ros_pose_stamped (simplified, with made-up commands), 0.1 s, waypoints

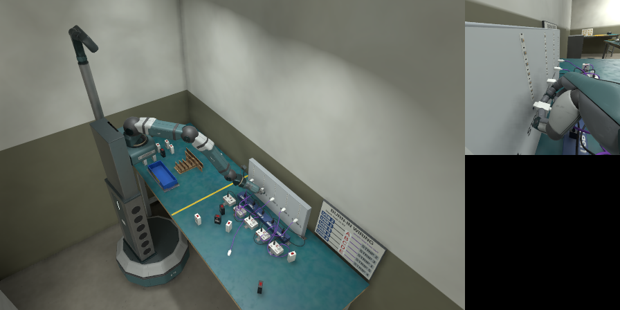R 539 -613 115, 72 -14 -68, -12 -99 7, 3, tips 15 34 106, 18 59 109, 6 45 62. Base. Camera -569 -1540 1617, 52 56 -65, 74 -67 1
pose: {position: {x: 0.5395, y: -0.6132, z: 0.1154}, orientation: {x: 0.916, y: -0.040, z: 0.394, w: 0.058}}
gripper: {position: 0.0032}
thumb: {thumb_x: 0.0153, thumb_y: 0.0339, thumb_z: 0.1065}
index: {index_x: 0.0180, index_y: 0.0593, index_z: 0.1093}
middle: {middle_x: 0.0062, middle_y: 0.0449, middle_z: 0.0620}
base: {forward: 0.0000, left: 0.0000, turn_left: 0.000}

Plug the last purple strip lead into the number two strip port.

pose: {position: {x: 0.5359, y: -0.6133, z: 0.1153}, orientation: {x: 0.916, y: -0.041, z: 0.394, w: 0.059}}
gripper: {position: 0.0000}
thumb: {thumb_x: 0.0214, thumb_y: 0.0617, thumb_z: 0.0874}
index: {index_x: 0.0250, index_y: 0.0312, index_z: 0.0872}
middle: {middle_x: 0.0062, middle_y: 0.0449, middle_z: 0.0618}
base: {forward: 0.0002, left: 0.0000, turn_left: 0.002}
